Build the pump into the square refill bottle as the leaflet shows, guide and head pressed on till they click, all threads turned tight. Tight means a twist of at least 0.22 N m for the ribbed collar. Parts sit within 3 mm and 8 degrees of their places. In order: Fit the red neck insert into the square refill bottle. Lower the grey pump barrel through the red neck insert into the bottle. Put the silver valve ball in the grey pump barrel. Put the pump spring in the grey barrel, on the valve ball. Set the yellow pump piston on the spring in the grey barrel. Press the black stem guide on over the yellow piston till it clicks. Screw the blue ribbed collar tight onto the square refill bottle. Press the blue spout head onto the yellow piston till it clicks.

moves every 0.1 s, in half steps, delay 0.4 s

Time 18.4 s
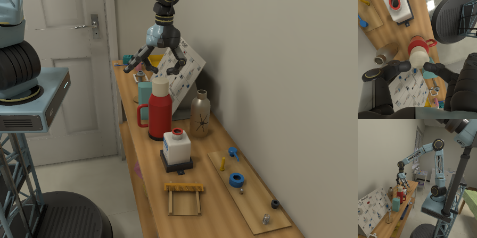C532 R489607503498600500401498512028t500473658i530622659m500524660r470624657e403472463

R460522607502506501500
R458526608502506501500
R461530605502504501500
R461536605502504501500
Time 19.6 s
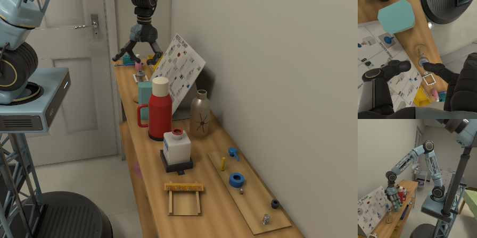C532 R465625566496600500403496524028t500473658i530622659m500524660r470624657e425481484

R499518504
R500508500
hold
hold
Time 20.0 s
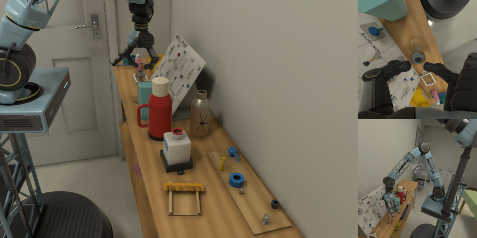C532 R461635575497600501403497525028t500473658i530622659m500524660r470624657e433487494

hold
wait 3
R498502499
R498504499499502502500
R497508497
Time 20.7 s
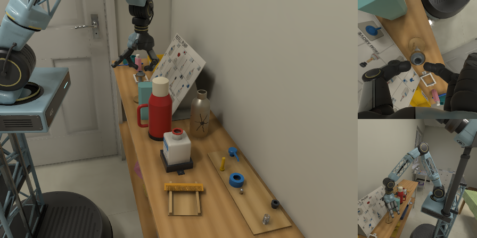C532 R461636575497600501403496525028t500473658i530622659m500524660r470624657e434488495

R497510497
R497512497
R498510499
R500512500
R500512500
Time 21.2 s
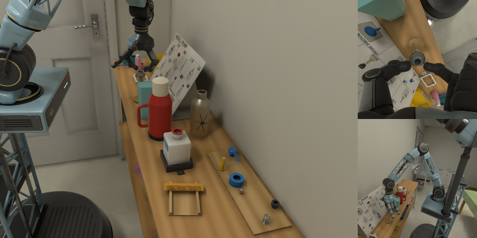C532 R461637575496600501403496526028t500473658i530622659m500524660r470624657e435488495

R500510500
R500506500
R500500500
hold
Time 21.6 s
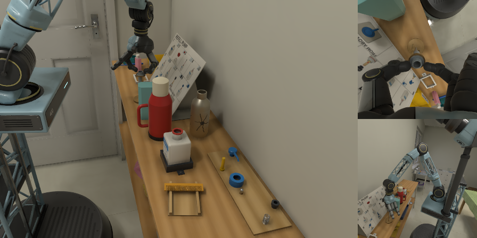C532 R460640575496600501403496526028t500473658i530622659m500524660r470624657e436489496

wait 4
Ri500503498
Rt500504500m500496500
Rt500505500m500495500
Rm500495500
Rt500504500m500495500
